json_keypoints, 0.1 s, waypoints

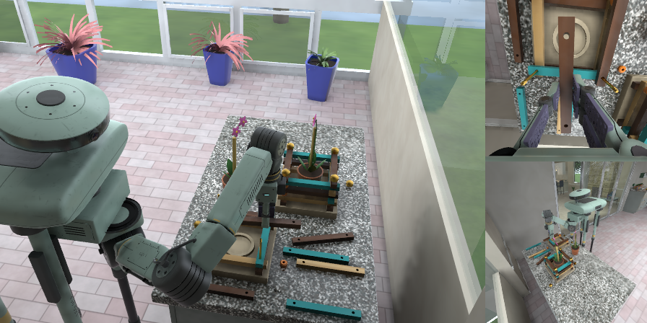R 610 91 160, 1 0 -100, -6 100 0, 19. Base. Camera 688 -748 967, -14 80 -59, 99 17 0
{"arm": {"points": [608.9, 91.1, 279.9, 611.0, 72.0, 159.8, 608.8, 110.9, 159.9]}, "base": [0.0, 0.0, 0.000]}

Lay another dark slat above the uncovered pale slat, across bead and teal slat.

{"arm": {"points": [534.7, 55.9, 295.7, 534.1, 45.9, 175.7, 534.3, 66.0, 175.7]}, "base": [0.0, -0.4, 0.000]}
